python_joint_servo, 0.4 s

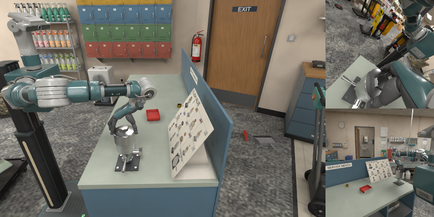R joints 109 35 -117 67 128 -116 -151, 525 -237 186, -1 0 -100, -100 -2 1, 89, tips 18 -6 124, 21 100 126, 4 96 125, -13 95 122, -28 96 107. Torso joints 693. Base. Camera 701 -906 648, -1 89 -46, 100 0 -1
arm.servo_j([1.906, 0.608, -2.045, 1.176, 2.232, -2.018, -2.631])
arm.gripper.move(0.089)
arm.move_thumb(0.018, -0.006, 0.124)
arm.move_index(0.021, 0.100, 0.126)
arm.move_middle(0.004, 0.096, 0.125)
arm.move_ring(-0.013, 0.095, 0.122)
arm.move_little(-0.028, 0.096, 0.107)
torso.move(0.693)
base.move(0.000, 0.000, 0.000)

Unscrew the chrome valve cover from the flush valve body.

arm.servo_j([1.908, 0.606, -2.050, 1.178, 2.226, -2.013, -2.631])
arm.gripper.move(0.095)
arm.move_thumb(0.017, -0.010, 0.124)
arm.move_index(0.021, 0.103, 0.125)
arm.move_middle(0.004, 0.100, 0.125)
arm.move_ring(-0.013, 0.099, 0.122)
arm.move_little(-0.028, 0.100, 0.105)
